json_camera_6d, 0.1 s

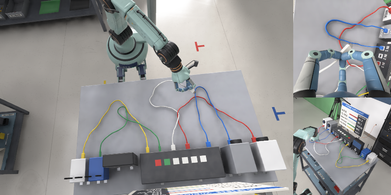R 220 -46 947, 50 61 61, -23 77 -59, 1, tips 0 -10 132, 5 3 130, -8 6 132. Base. Camera 948, -7 -39 -92
{"arm": {"position": [0.220, -0.046, 0.947], "rotation": [0.835, -0.158, -0.527, -0.226, 0.774, -0.592], "gripper": 0.001, "thumb": [0.000, -0.010, 0.132], "index": [0.005, 0.003, 0.130], "middle": [-0.008, 0.006, 0.132]}, "base": [0.000, 0.000, 0.000]}

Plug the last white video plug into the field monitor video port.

{"arm": {"position": [0.174, -0.022, 0.938], "rotation": [0.828, -0.075, -0.555, -0.322, 0.748, -0.581], "gripper": 0.000, "thumb": [0.000, -0.002, 0.127], "index": [-0.002, -0.001, 0.124], "middle": [0.002, -0.001, 0.124]}, "base": [0.000, 0.000, 0.000]}
